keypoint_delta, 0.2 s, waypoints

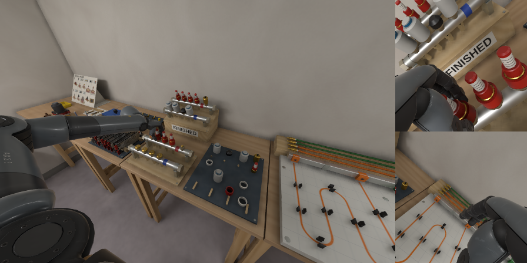R 469 175 102, 0 100 0, 38 0 93, 96, tips 17 -13 122, 29 106 123, 6 107 125, -18 107 121. L -234 472 617, 1 100 4, -44 3 -90, 24, tips 16 -26 123, 25 -68 124, 6 -67 123, -14 -43 57. Base. Head 22 36. Camera 578, 0 58 82, 100 0 0

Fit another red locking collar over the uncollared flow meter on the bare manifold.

R499500508500500498500501498 L499511503504499504491502478t507454476i498524491m500524490r500501501 B500500499
